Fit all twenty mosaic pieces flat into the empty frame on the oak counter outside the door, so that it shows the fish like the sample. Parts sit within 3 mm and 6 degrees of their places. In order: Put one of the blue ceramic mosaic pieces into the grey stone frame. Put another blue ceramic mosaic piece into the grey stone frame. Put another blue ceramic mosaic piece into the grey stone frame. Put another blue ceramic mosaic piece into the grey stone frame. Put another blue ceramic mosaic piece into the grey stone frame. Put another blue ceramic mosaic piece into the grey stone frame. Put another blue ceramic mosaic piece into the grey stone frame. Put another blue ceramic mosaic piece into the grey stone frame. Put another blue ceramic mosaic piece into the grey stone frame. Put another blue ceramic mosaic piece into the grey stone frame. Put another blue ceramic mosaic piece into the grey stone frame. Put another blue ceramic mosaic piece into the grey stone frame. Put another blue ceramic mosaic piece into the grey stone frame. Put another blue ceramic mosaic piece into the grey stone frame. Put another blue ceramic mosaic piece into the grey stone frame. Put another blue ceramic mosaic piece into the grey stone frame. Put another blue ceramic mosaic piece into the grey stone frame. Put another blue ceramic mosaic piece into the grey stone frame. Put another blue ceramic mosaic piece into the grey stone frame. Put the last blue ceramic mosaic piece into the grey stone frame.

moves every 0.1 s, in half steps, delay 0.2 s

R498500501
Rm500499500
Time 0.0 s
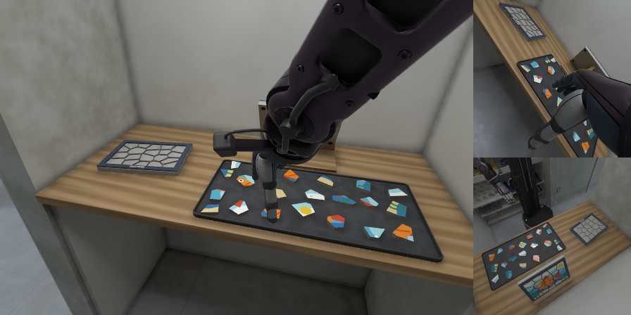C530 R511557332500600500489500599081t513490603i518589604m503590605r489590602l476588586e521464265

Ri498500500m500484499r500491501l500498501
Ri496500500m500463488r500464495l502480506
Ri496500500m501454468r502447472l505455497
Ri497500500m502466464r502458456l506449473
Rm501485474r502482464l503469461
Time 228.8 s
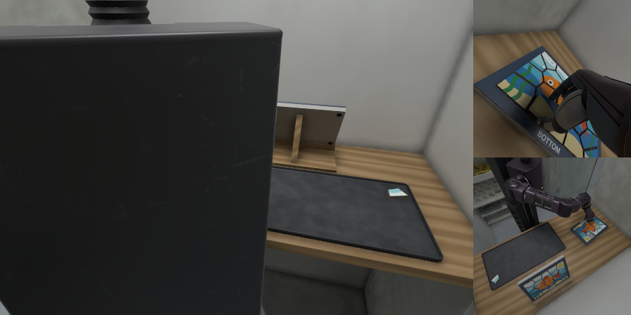C530 R411605446501600502501498600020t513516604i512560605m506538553r492535547l482535543e474537426

hold
hold
hold
R501498497
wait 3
R501506497500498500500
R500512496t500508498i501491498r500501500
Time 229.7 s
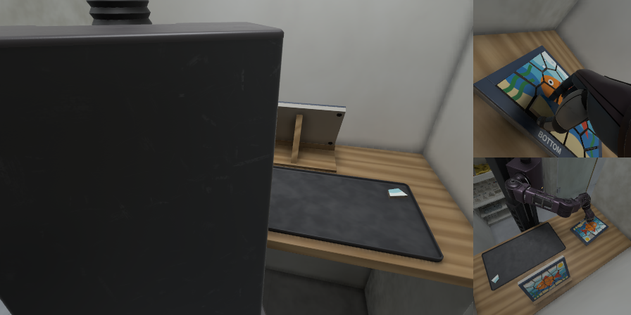C530 R411605446501600502502498600020t513516604i512560605m506538553r492535547l482535543e474537426

Rt500503500i500497500
Rt500499500i500501500r500499500
Rt500497500i500503500r500499500
Rt500495500i500505500
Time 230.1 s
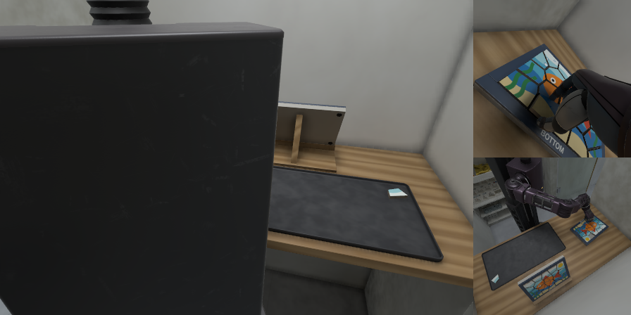C530 R411607445501600502501498600021t513516605i512560606m506538553r492536547l482535543e474539425

Rt500496500
Rt500499500i500503500m500499504r500500502l500499503
Rt500501500m500499506r500499503
Rm500499506l500499505
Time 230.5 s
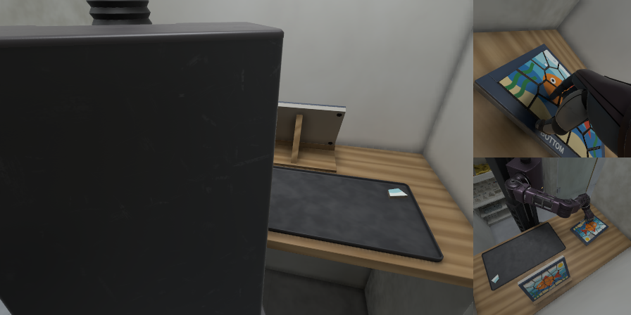C530 R411607445501600502501498600028t513511605i512565606m506537553r492535547l482535543e474538425

Rm500500505r500499505
R501500497
Rm499500502l500500501
Rr500500502l501499502
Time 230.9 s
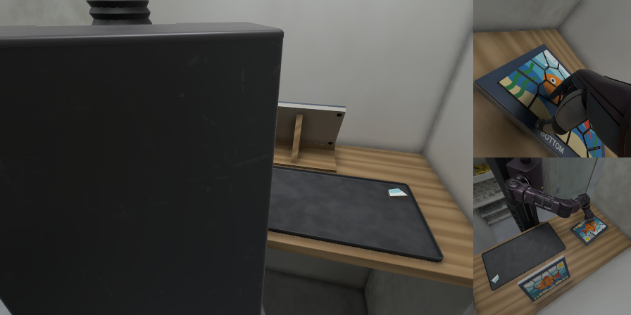C530 R411607445501600502501498600026t513512605i512566606m506536560r492534552l482534548e474538425

Rm500500501
R513490500
R538472500500498500500e530460517
R572464502500496500500e551424524
R606468501500496500500
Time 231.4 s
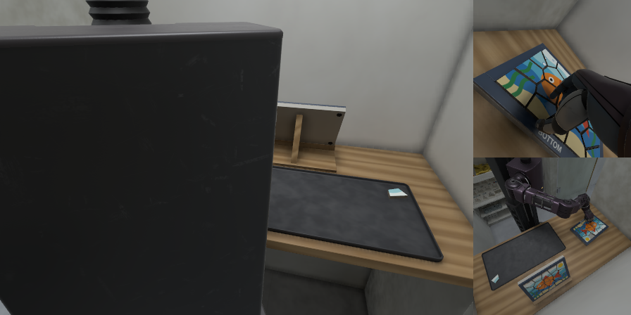C530 R413606445501600502501498600026t513512605i512566606m505536562r492533555l482533550e475538426

R629480501500496500500e592418521
R639492499e604436515
R638496497499498498500e614458508
R635500492499496498500e627482502
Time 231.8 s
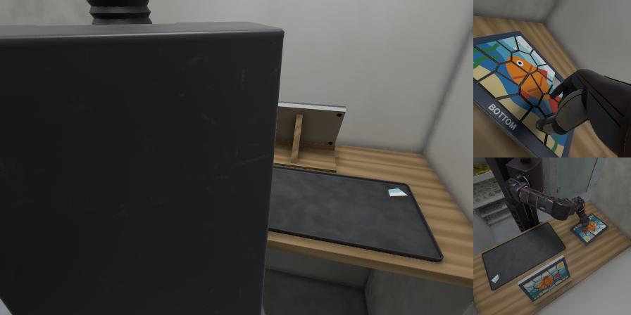C530 R434601446500600503497497600026t513512605i512566606m505536562r492533555l482533550e490524431

R633500492499496498500
R634500490499496498500
R634500488
R630498485500496500500e656516446
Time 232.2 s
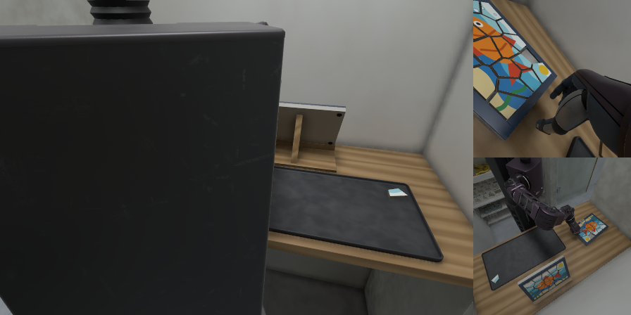C530 R462601445500600503495497600026t513512605i512566606m505536562r492533555l482533550e514518431

R629500483e666544422
R632500480500498500500e674556391
R632500480499498498500
R631500478499498498500
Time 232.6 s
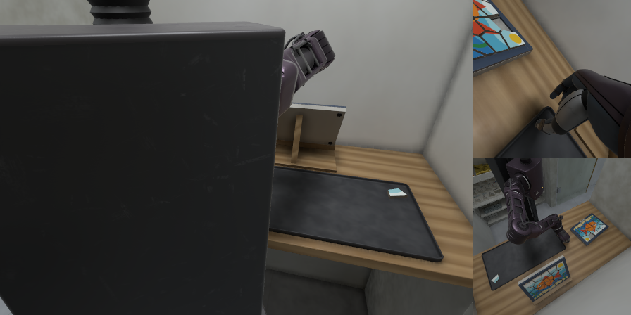C530 R485600443500600503493497600026t513512605i512566606m505536562r492533555l482533550e545522421

R631500478500498500500
R634500475500498500500
R633498473500498500500
R631500469e543510343
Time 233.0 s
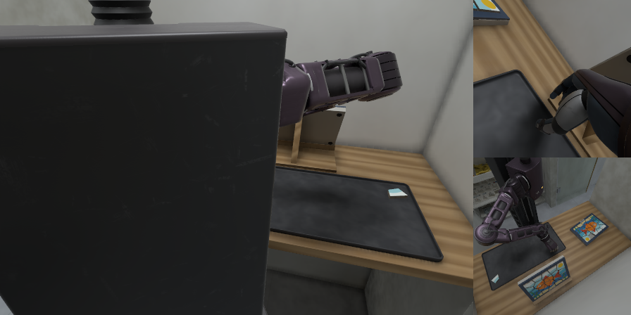C530 R515601439500600502491498600026t513512605i512566606m505536562r492533555l482533550e572529394

R629500468499498498500e523482370
R631500467499496498500
R627500469
R627500465500498500500
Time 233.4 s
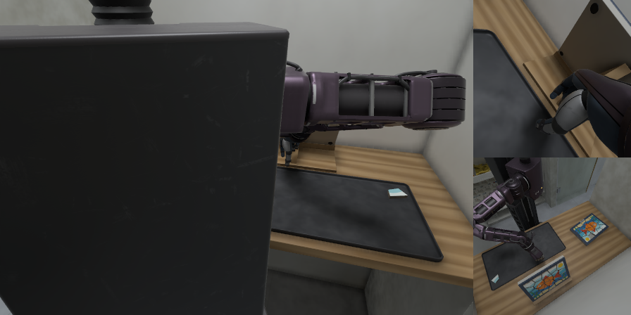C530 R541600432500600502489498599026t513512605i512566606m505536562r492533555l482533550e582532362

R622500463499498498500e495444452
R610500466e493446477
R600500468e494470478
R608498467501500497500e494512454
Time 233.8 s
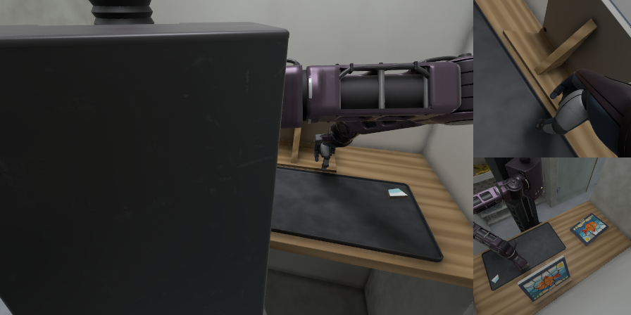C530 R564600426499600502488498599026t513512605i512566606m505536562r492533555l482533550e582523347

R613498462e493554439
R617504454500496500500
R615510453
R609518455500496500500
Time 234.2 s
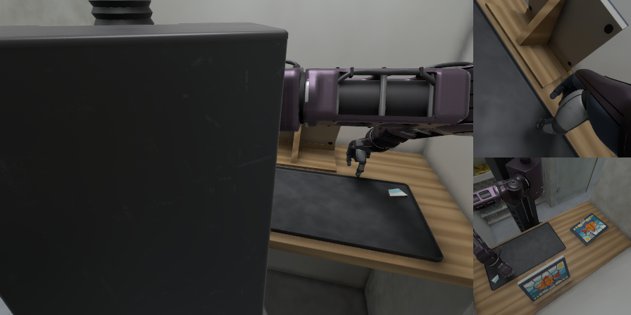C530 R589600418500600503488497599026t513512605i512566606m505536562r492533555l482533550e581524339

R601526457
R575530467
R546532481
R521522492
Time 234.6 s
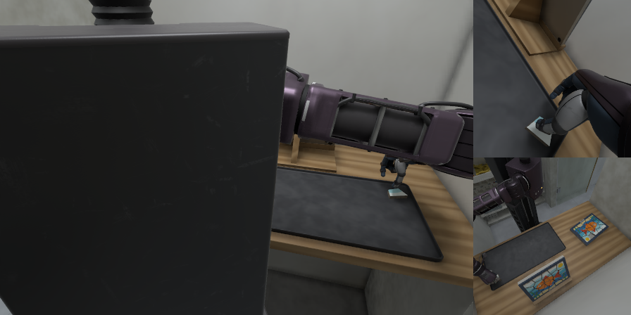C530 R611605409499600503486497599026t513512605i512566606m505536562r492533555l482533550e579537335

hold
hold
hold
hold
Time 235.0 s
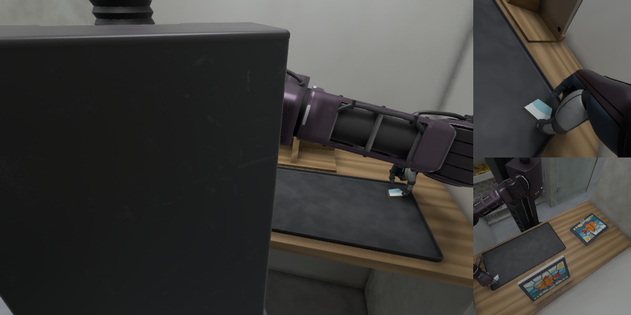C530 R615608407500600503486497599026t513512605i512566606m505536562r492533555l482533550e579542337

hold
R495498503
hold
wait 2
R497508499
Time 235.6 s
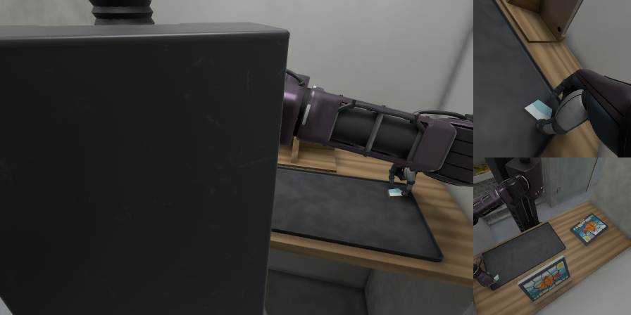C530 R615608407500600503486497599026t513512605i512566606m505536562r492533555l482533550e579542337

R496516497
R496520497
R497516499
R498510501
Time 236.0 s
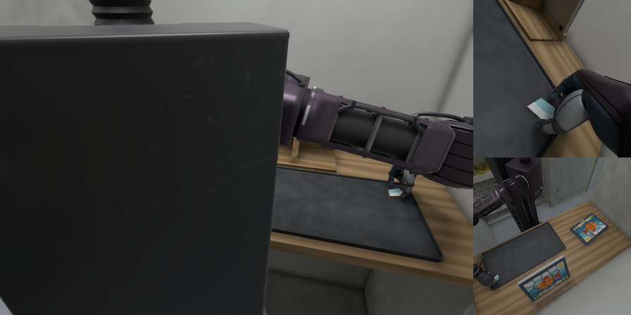C530 R615610407500600503486497599026t513512605i512566606m505536562r492533555l482533550e579543337

hold
hold
Rt500505500i501494500
hold
Rt500505500i501493500
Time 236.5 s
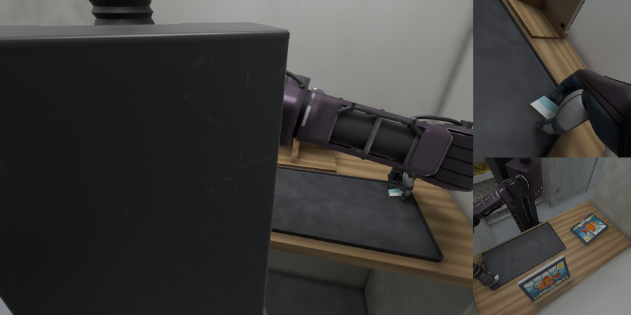C530 R615612407500600503486497599026t513512605i512566606m505536562r492533555l482533550e579544338

Rt500504500i500494500
Rt500504500i500494500
Rt500501499i500497499
Rt500506499i501493498m500500499r500500499l500500499
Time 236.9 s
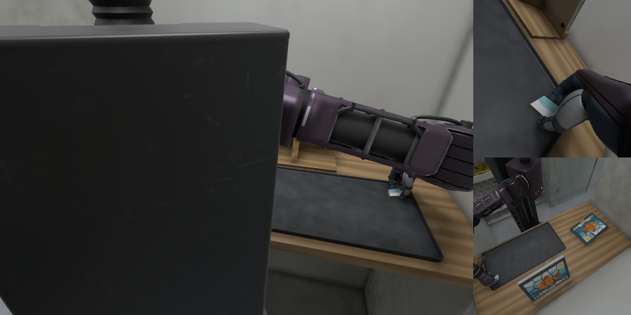C530 R615612407500600503486497599018t513518605i513559606m505536562r492533555l482533550e579544338

Rt500511498i501489497m500500497r500500497l500500498
hold
Rt501512497i501489497m500500497l501500498
Rm500500497r500500498l501500498
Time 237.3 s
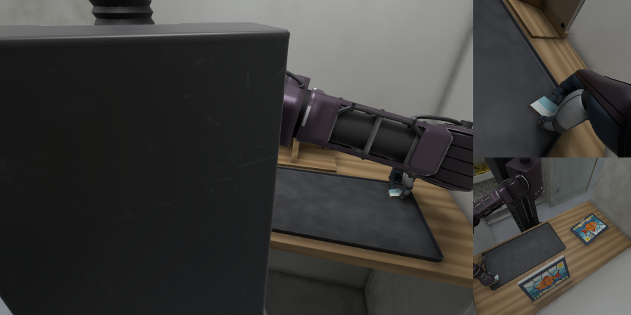C530 R615612407500600503486497599016t513518604i513557605m506536560r492533553l482533549e579544338

Rt501511498r500500498
Rm500500497r500500498l500500498
hold
R496492502m500500497r499500498l500500498
R496476502
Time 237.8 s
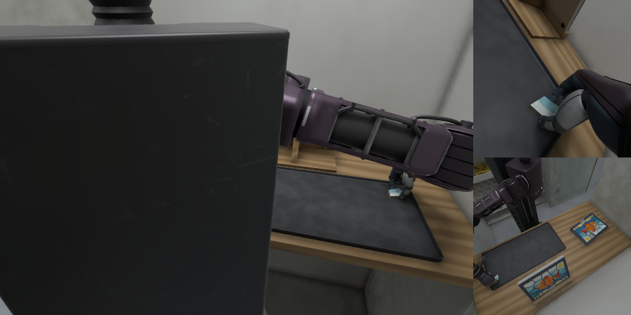C530 R615612407500600503486497599016t513518604i513557605m506536556r492533551l483533546e579544338

R493472499498494501500
R486482498498482501500m500501499r500501499l500501499
R475494499500464500500
R463498497500446500500
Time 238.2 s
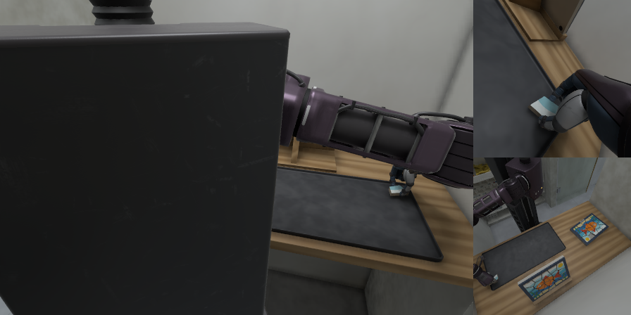C530 R615609407500600502484498599016t512518604i512557605m506536554r492533549l482533544e579542337

R455500494500434500500
R454500495500430500500
R456498496500432500500r500501499l500501499
R458498495498438501500e510492540
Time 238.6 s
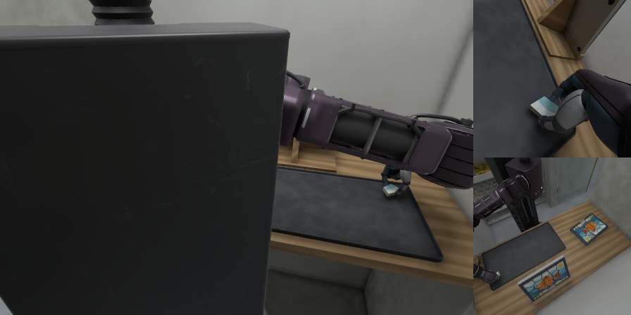C530 R609608406499600502453498588017t512518604i512557605m506537553r492534548l482534544e579544340

R465500496498452501500e510484535
R477504498498468501500e506484528
R487508500500482500500r500501500e503492521
R494514501e501498517
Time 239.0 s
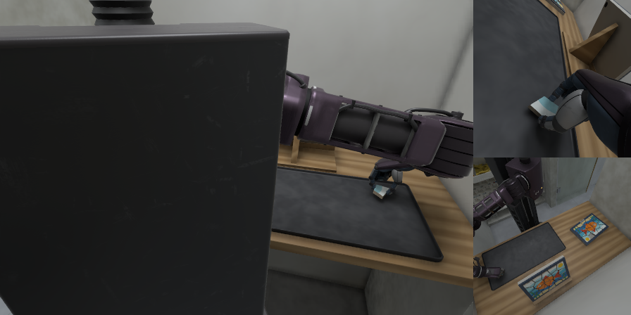C530 R601609405498600501421498561017t512518604i512557605m506537553r492535547l482535543e580543346

R497514499e501500513
hold
hold
R496498502
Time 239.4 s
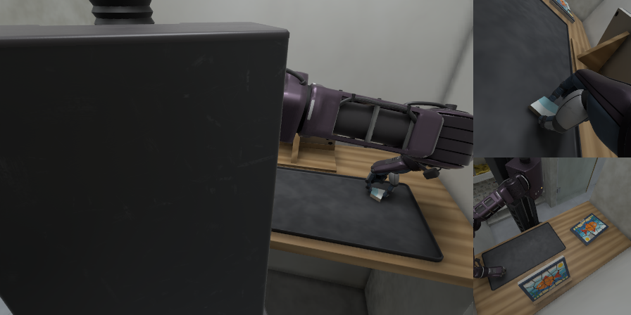C530 R600611405498600502416498555017t512518604i512557605m506537553r492536547l482535543e581542349

hold
hold
R497502499
R497504499t500509498i501492498
Rt500503500i500497500
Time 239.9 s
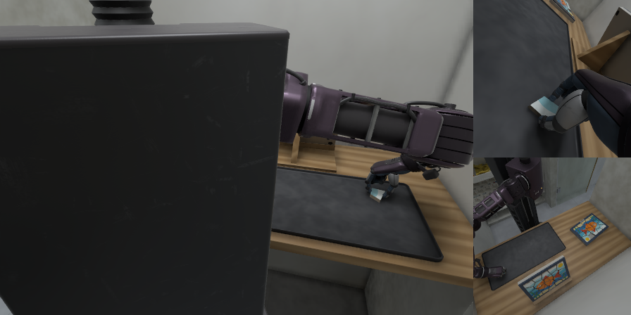C530 R600611405498600501416498555017t512518604i512557605m506537553r492536547l482535543e581542349

R496500502t500499500i500501500
Rt500497500i500503500
Rt500495500i500505500
Rt500494500i500508500m500499504r500500501l500500502
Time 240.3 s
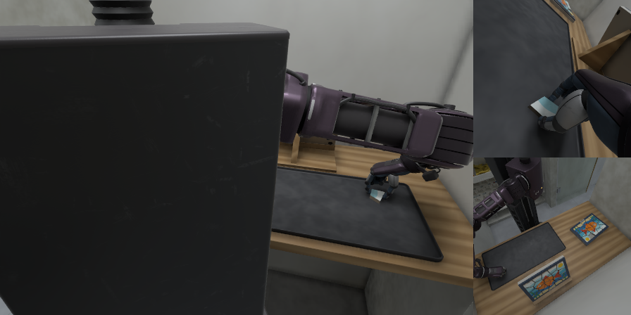C530 R600612405498600501416498555019t512517605i512559606m506537553r492536547l482535543e581542349

Rt500497500i500506500m500500505r500498505l500499503
Rm500500506r500500504l500498505
Rm500500505r500499503l500499503
Rm500500504r500500502l500500502
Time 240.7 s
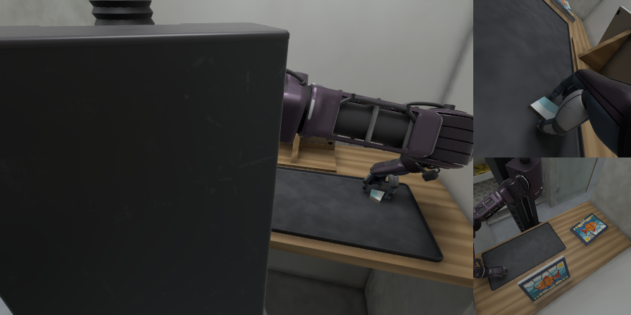C530 R599612405498600501416498555027t512512605i512566606m506537557r492534550l482534545e581542349

Rl500500501
Rr500500502l500500501
Rl500500501
Rr500499502l501500502
R498488501m500500501
R498472501
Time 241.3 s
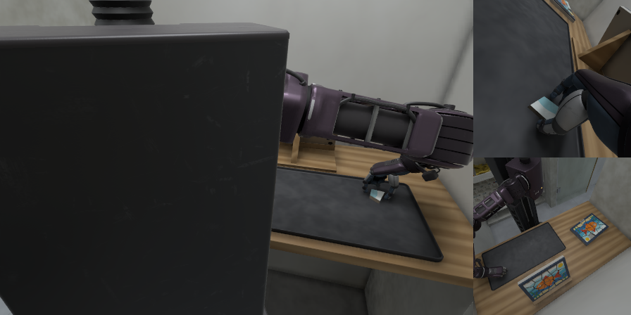C530 R599612405498600501416498555027t512512605i512566605m506537562r492534554l481533549e581542349

R497464504496508500500
R495474509489520501500
R494484516482536500500
R495486522477552498500
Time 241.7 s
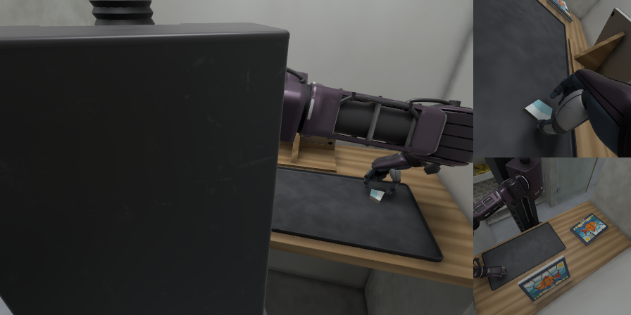C530 R600607405498600500418499558027t512512605i512566605m506537563r492533555l482533550e581540348

R496484524473562495500
R495484522474564492500
R494484520477566489500
R495488518480566485500
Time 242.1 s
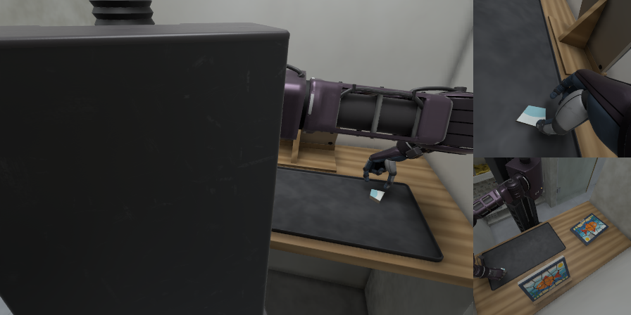C530 R599605408497599484444512582027t512512605i512566605m506537563r492533555l482533550e582535347

R496490515483566483500
R497492512487564482500
R497494508491564480500
R496496506492564479500
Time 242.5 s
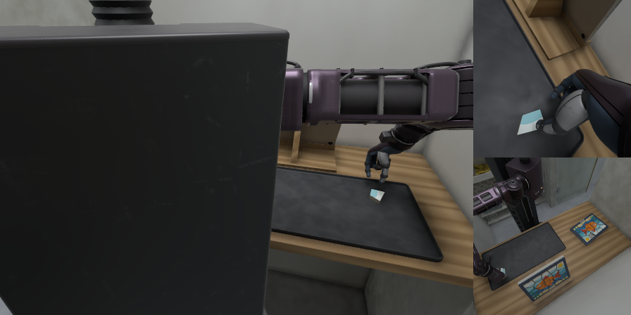C530 R599602411497596472487528595027t512512605i512566605m506537563r492533555l482533550e582525347

R495498503497564479500
R496502500499564478500e497476517
R498502496502564477500
R500504496505564478500
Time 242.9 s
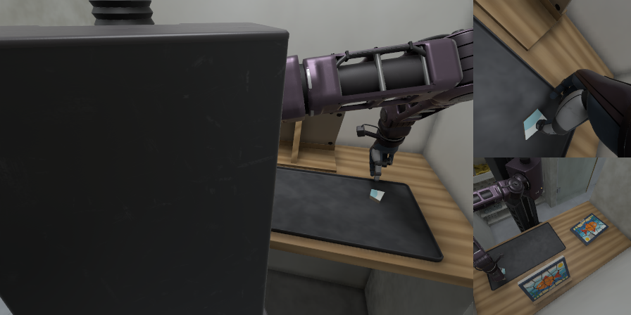C530 R599602412497595469532530590027t512512605i512566605m506537563r492533555l482533550e581515351

R499504494508564479500
R499506494510566480500
R500506491512566479500
R499508489511566481500
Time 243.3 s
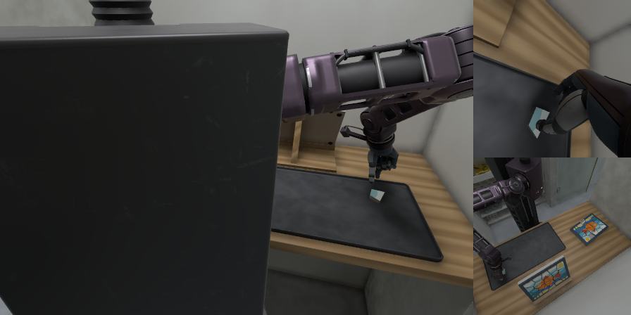C530 R599603411498596473571520567027t512512605i512566605m506537563r492533555l482533550e581514352

R500510487512566483500e504526518
R499510487515566484500
R499510485516566486500
R499510485515566489500e499508536
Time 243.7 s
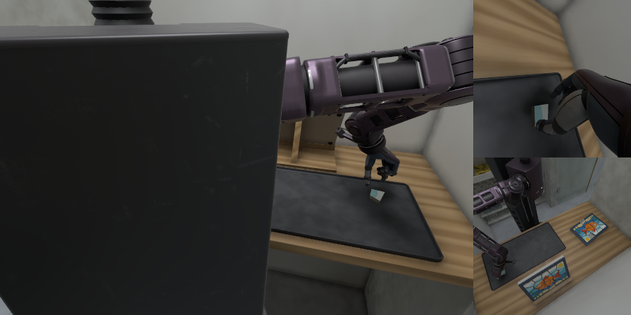C530 R599605409500598480593507535027t512512605i512566605m506537563r492533555l482533550e582518355

R500508487514568491500e497498541
R499510487514568493500e495494546
R499508489513564494500e496496537
R499506489511560495500e496500533
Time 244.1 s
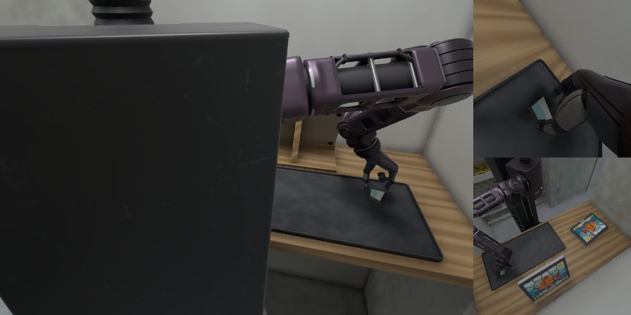C530 R600607406501600490599498490027t512512605i512566605m506537563r492533555l482533550e582520361

R498504492508548498500e497504526
R498502496504532498500e497498517
R497500499502516499500
hold
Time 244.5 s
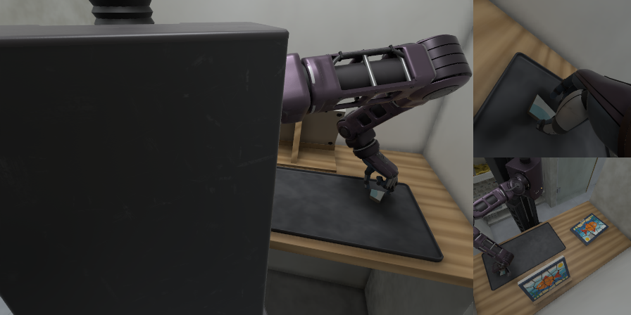C530 R600608404502600498587498451027t512512605i512566605m506537563r492533555l482533550e581519367

hold
hold
R498508501
R498516501
R498520501
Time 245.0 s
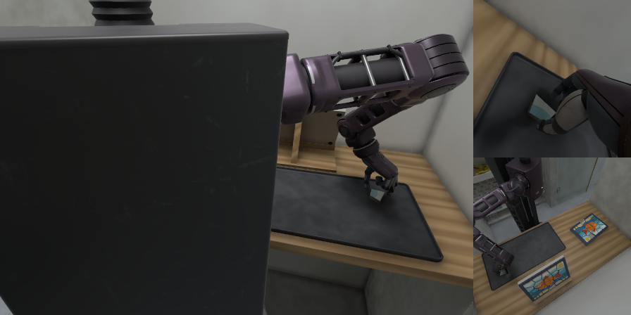C530 R600608404502600499583498445027t512512605i512566605m506537563r492533555l482533550e581519368

R500518500
hold
hold
hold
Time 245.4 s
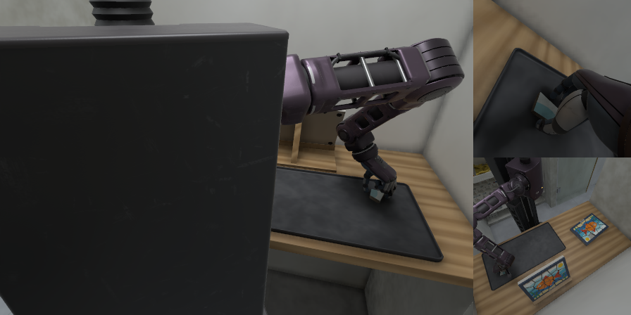C530 R600612404502600499583498445027t512512605i512566605m506537563r492533555l482533550e581521370

Rt500505500i500495500
hold
Rt500505500i500494500
Rt500505500i500494500
R497500499t500504500i500494500
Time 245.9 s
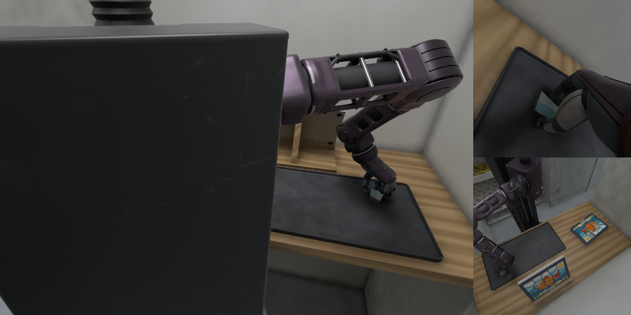C530 R600612404502600499583498445022t512515605i512563606m506537563r492533555l482533550e581521370

Rt500505500
Rt501503499i501495499
Rt501508498i502491498m500500498r500501498l500500498
Rt501511498i502488497m500500497r500500497
Rt500511498
Rt500512498i501488497m500500497r500500498l501500498
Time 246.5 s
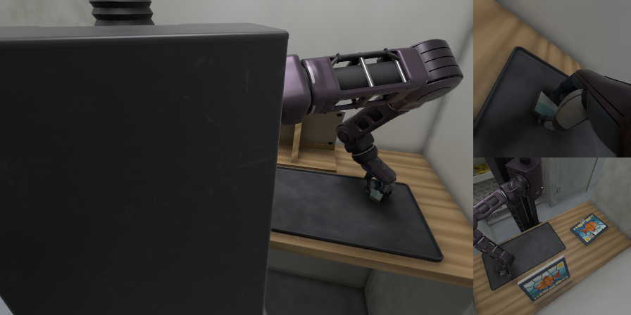C530 R600612404502600499583498445016t513519604i513558606m506537561r492534553l482533549e581521370

Rr500500498
Rm500500497r500500498l500500498
hold
Rt501511497m500500497r500500498l500500498
R498496501
R498480501
R496464502500498500500m500500498r499501499l500501498
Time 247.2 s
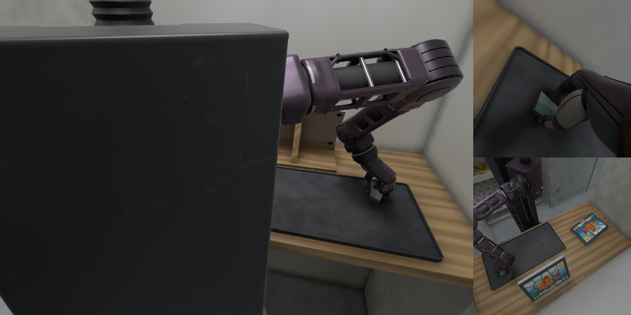C530 R600612404502600499583498445016t512519605i512558605m506537556r492533550l482533546e580521370

R488456503500486500500e499468487
R477456508500472500500e497460488
R466460516500454500500m500501499r500501499l500501499e492454497
R454468524500440500500e490454498
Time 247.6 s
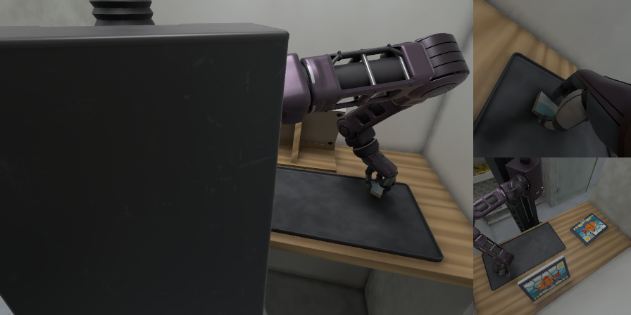C530 R599607405502600499585498448016t512519604i512558605m506537554r492534548l482534543e581518368

R446482526500430500500
R442492527500428500500
R440498528500430500500t501511498r500501499
R437500530500430500500
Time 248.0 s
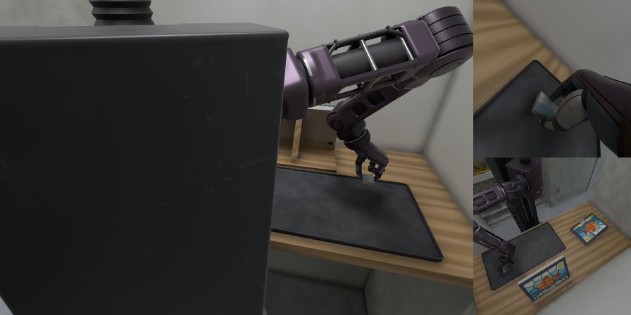C530 R593601408502600499597497477016t512519604i512558605m506538553r492535548l482535543e579509367

R431500532501430502500
R426500535501430502500
R420498536500430500500
R410500540500430500500
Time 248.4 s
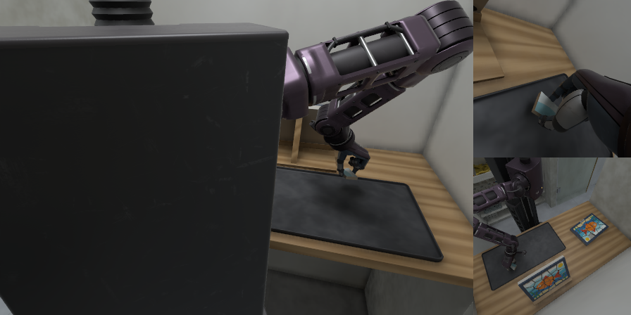C530 R581601414503600500596497526016t512519604i512558605m506538553r492536547l482535542e579508367

R400500545501430502500
R392500548501432502500
R382498554500434500500
R374498557500440500500
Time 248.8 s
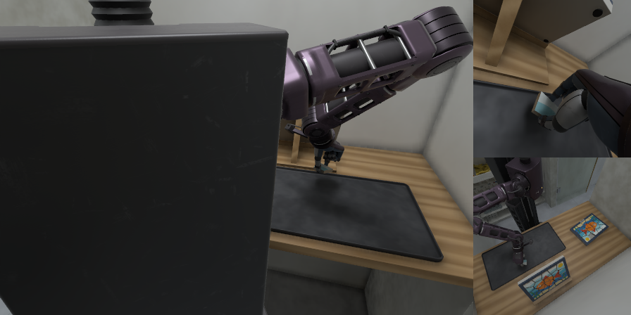C530 R564600422502600501573498568017t512519604i512558605m506538553r492536547l482535542e579511370

R372500558501450502500
R372500556501458502500
R369500555501464502500
R371498554500470500500e454616572
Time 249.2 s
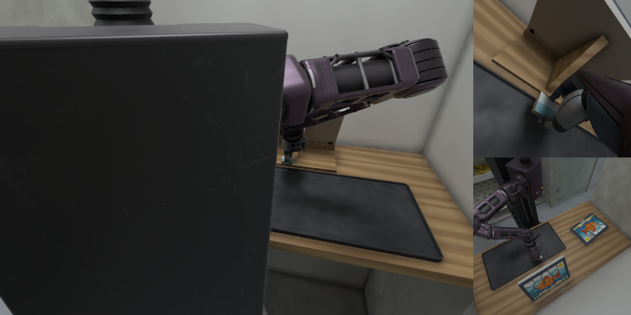C530 R538600434501600502533498594017t512519604i512558605m506538553r492536547l482535542e579524378

R383500548502480499500e444598573
R394500543502486499500e440568575
R401500538501488502500e437520583
R402498537501490502500e433484591
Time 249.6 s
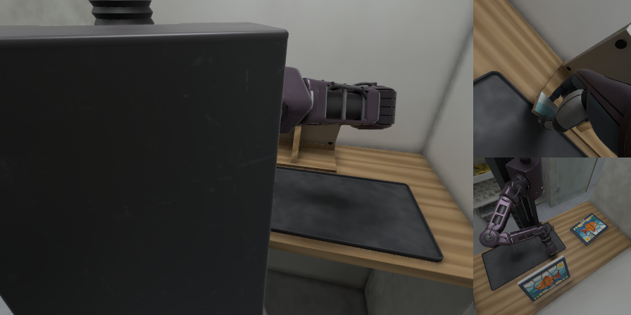C530 R513600444501600502513498599017t513519604i512558605m506538553r492536547l482535542e571547392

R403496539500492500500e428468591
R395498540e412472590
R384498544500496500500e397474586
R372498547e381474580
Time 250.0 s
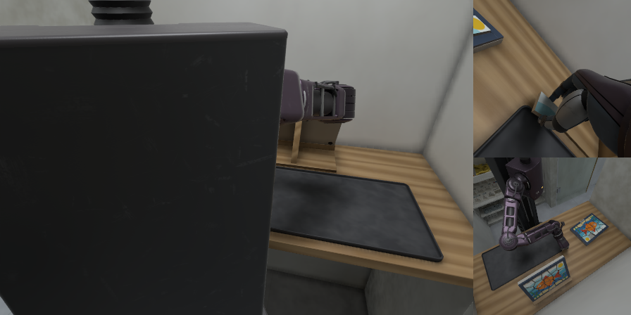C530 R493601452500600502506498600017t513519604i512558605m506538553r492536547l482535542e557547409

R367498547502496499500e372464571
R367498545e363452560
R368498544e354442547
R376500541e361448528
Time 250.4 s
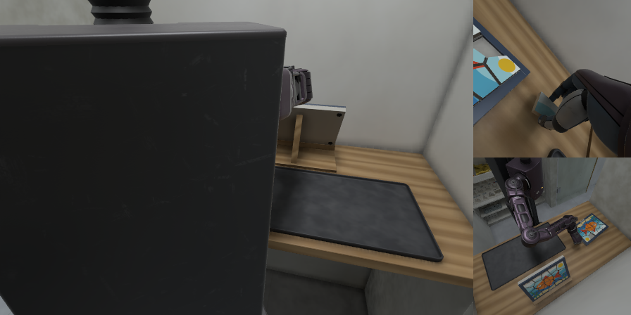C530 R469601462501600502503498600017t513519604i512558605m506538553r492536547l482535542e533542426

R384506539e366472512
R410514529e401502500
R441524516e436518495
R472524506
